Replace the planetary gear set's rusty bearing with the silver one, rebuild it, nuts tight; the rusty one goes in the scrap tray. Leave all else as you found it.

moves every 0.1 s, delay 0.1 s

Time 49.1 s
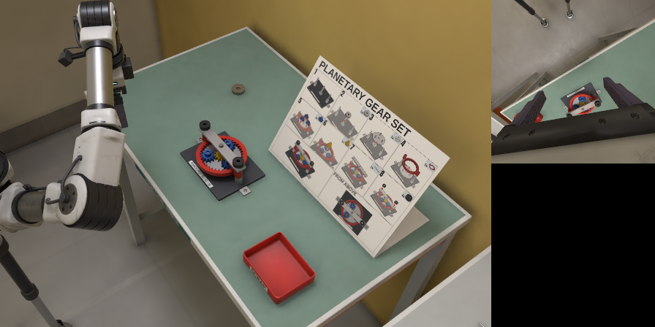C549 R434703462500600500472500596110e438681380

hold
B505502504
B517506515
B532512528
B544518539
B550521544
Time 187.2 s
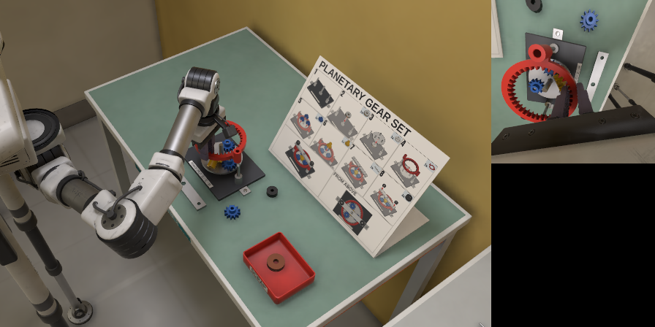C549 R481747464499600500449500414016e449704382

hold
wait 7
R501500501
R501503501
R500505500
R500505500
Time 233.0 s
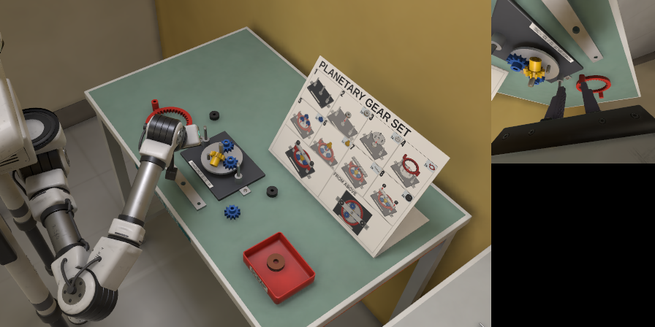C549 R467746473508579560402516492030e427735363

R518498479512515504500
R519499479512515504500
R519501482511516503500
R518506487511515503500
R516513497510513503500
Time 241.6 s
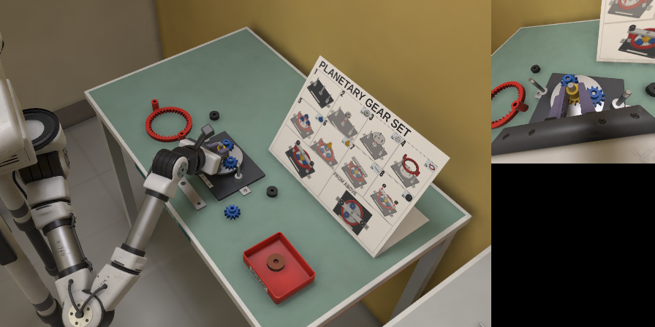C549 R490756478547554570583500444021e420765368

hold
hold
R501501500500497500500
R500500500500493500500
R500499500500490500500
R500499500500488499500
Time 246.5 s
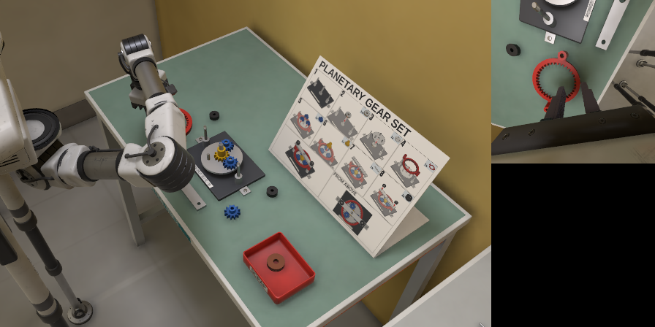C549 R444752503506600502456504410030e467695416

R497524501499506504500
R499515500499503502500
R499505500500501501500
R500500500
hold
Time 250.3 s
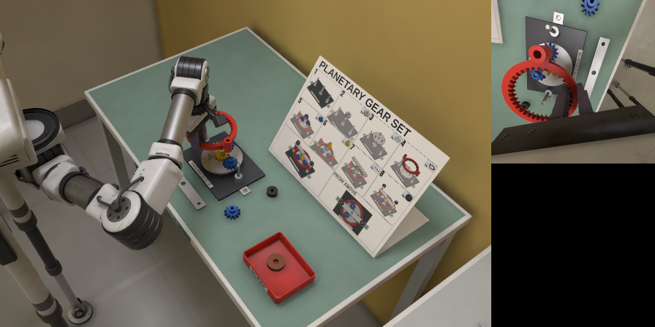C549 R479744468500600500449500414016e450701384

R513512488
R505509496
R501503499
hold
hold
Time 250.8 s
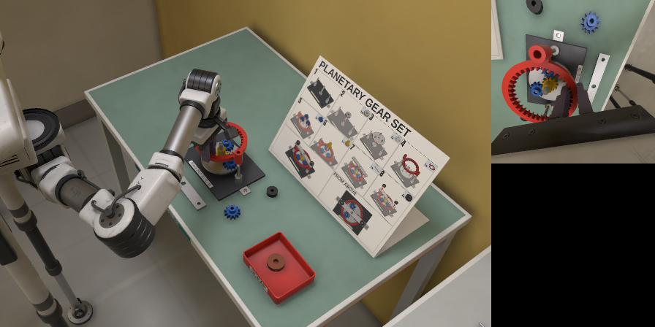C549 R482747464500600500449500414016e449703382

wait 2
R500500500
R500502500
R500504500
R500505500
R500505500
R500505500
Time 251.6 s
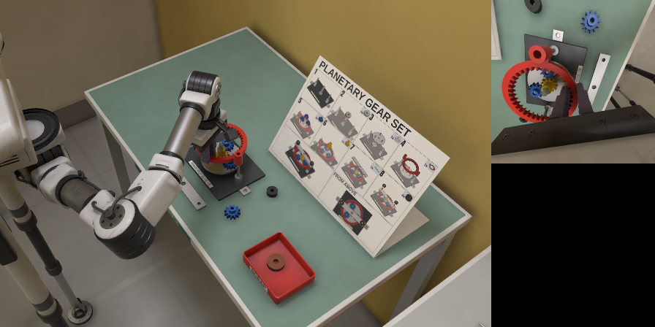C549 R482749464500600500449500414016e449704382

R500505500
R500505500
R500505500
R500505500
R500506501
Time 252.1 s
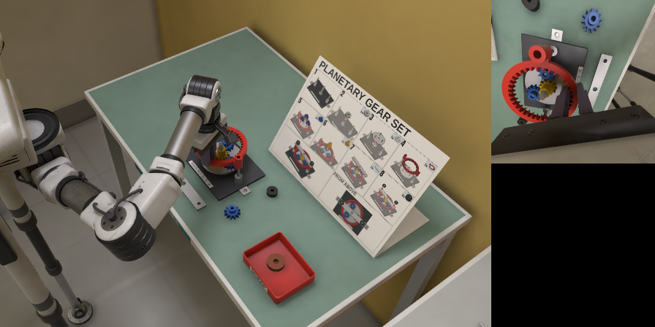C549 R482752464500600500449500414016e449705381

R500505501
R500505500
R500505500
R500505500
R500505500
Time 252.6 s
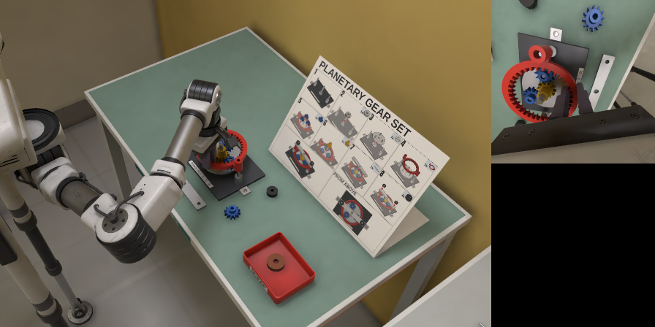C549 R482755464500600500449500414016e449706381

R500505500
R500505500
R500505500
R500505500
R500505500
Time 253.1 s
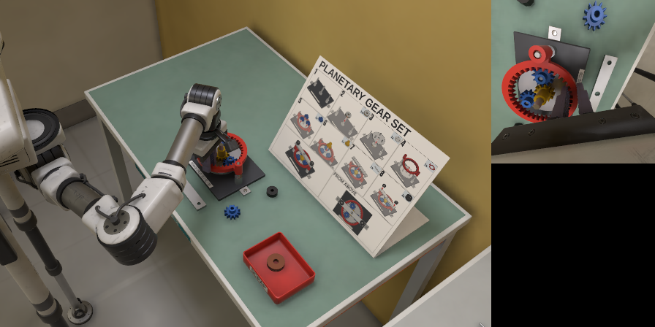C549 R482758464500600500449500414016e449708381

R500505500
R500505500
R500505500
R500505500
hold
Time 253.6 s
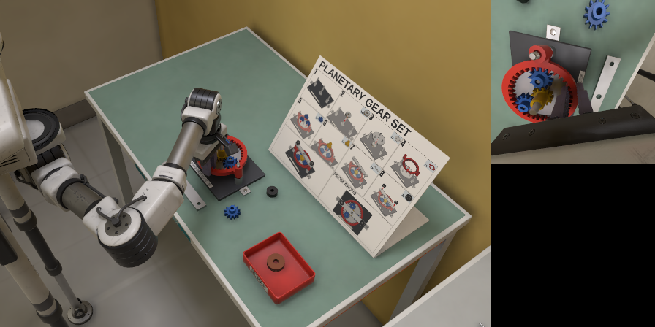C549 R482761464500600500449500414016e449709380

hold
R500502500500500500514
hold
hold
hold
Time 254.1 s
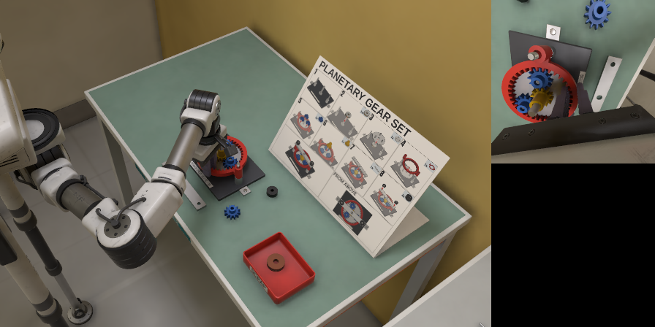C549 R482761464501600501449501414016e449710380

hold
hold
hold
hold
R500489500
R500480499500499500500
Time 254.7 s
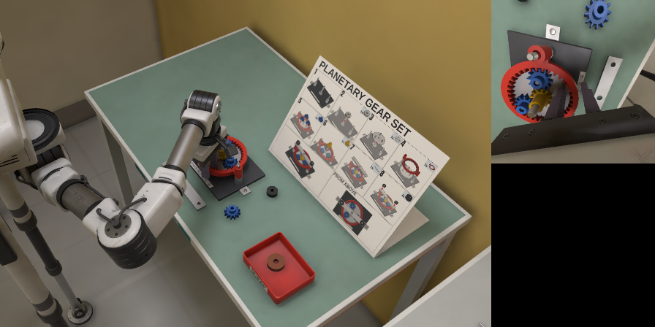C549 R482762464501600500449501414030e449709380

R504478492500495500500
R510483482500488500500
R519492468500480500500
R524502457500473500500e481510481
R527510451500469500500e478506481
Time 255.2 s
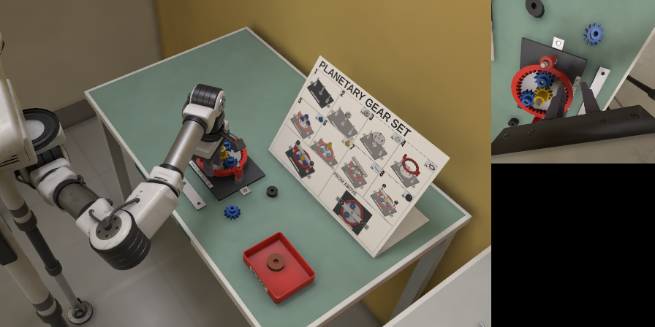C549 R487754455501600501468501405030e443710375

R526514453499470500500
R519518465499478500500
R512520480500486500500
R505514491
R502506497500498499500
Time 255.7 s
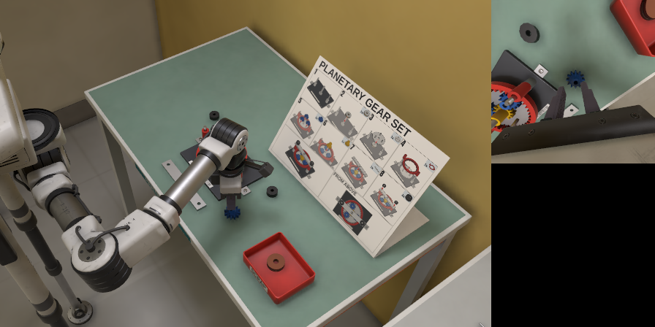C549 R496761438499600501506501400030e438714370

hold
hold
R500504500
R500508500
R500510500
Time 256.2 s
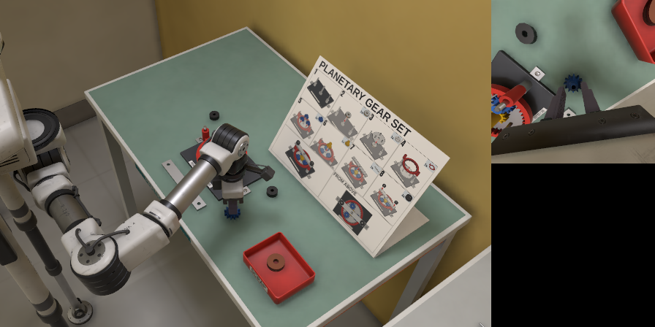C549 R497763437500600501507501400030e437715369

R500509500
R500506500
hold
hold
R499500501500500500470
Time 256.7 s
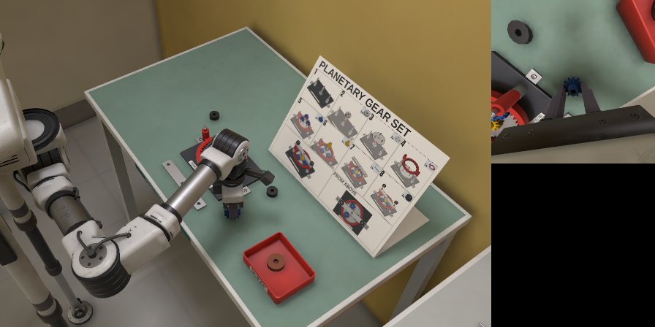C549 R497767437500600501507501400030e437717369

hold
R500500500
hold
hold
hold
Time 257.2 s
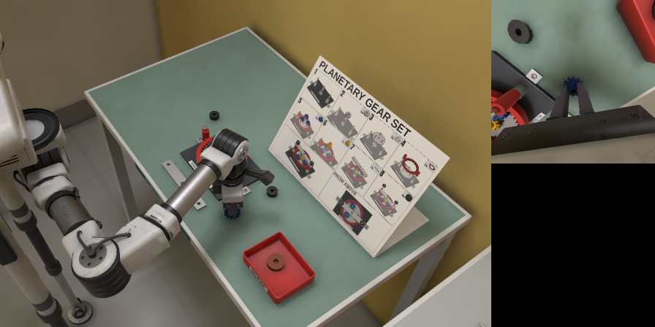C549 R497767437500600501507501400017e437717369

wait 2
R499490502
R497480506500499500500
R492473517500496500500
R487472530500494500500
R483474540499493500500
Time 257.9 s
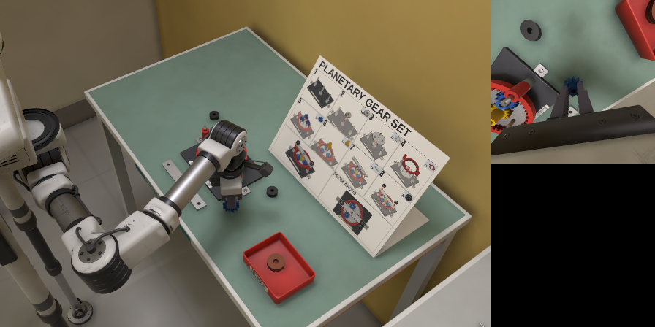C549 R495760440500600501509501400016e438714370

R481477544499492501500
R480480546500491501500
R480481547501492500500
R481484545501492500500
R482489540500493500500e521493525
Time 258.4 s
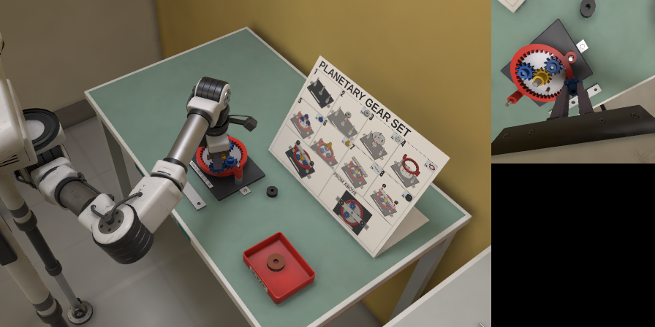C549 R486748462500600500523500403016e449704382

R487501529500495500500e516500518
R493511517501497500500
R498516507
R499515502
R500510500
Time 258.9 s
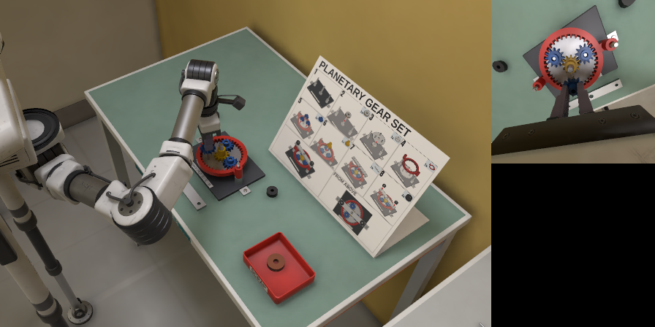C549 R481750475500600501531501405016e456705389

hold
hold
hold
R500500500500499500500
R500500500500498500500
R500502500500497500500
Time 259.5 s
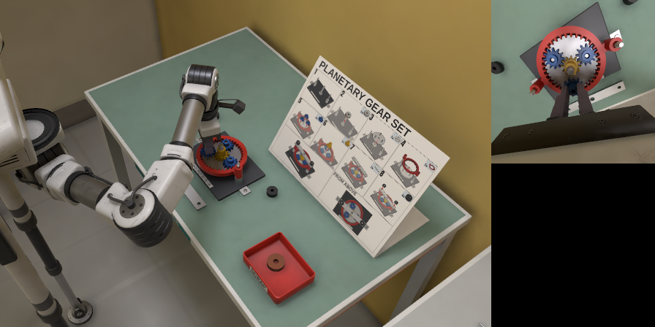C549 R481752475500600501531501405016e456705389

R500503500
R499505500
R500505500
R500505500
R500505500
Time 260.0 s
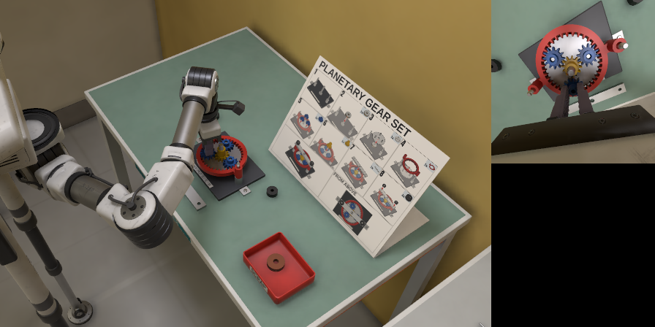C549 R481754475500600501534501406016e456706389

R500505500
R500505500
R500505500
R500505500
R500505500
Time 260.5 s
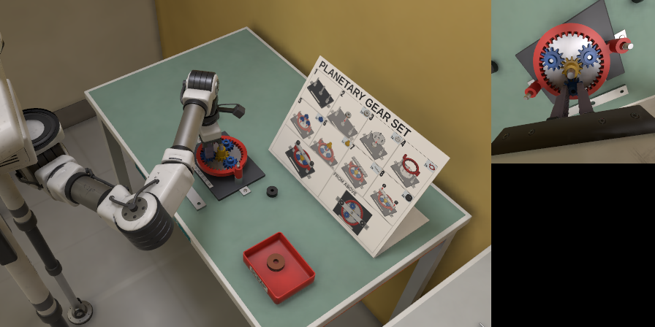C549 R481756475500600501534501406016e456708389

R500505500
R500504500
hold
hold
R500501500499500500514
hold
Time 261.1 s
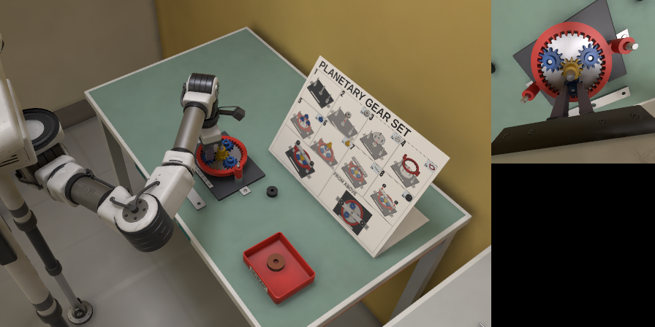C549 R481758475500600501534501406016e456708388

hold
hold
hold
hold
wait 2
R500491500
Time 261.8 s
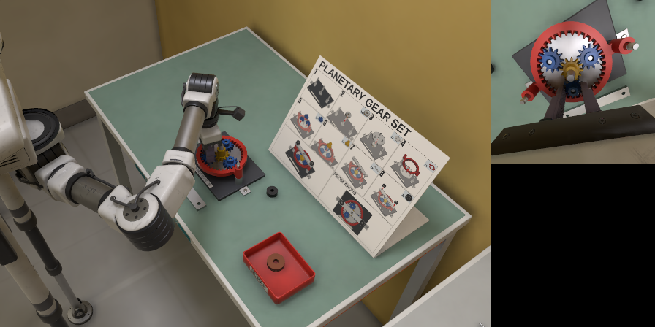C549 R481758475500600500534500406030e457708389

R499483499500502500512
R495482496500510500500
R491487491500521500500
R485495486500534501500
R481501481500544500500
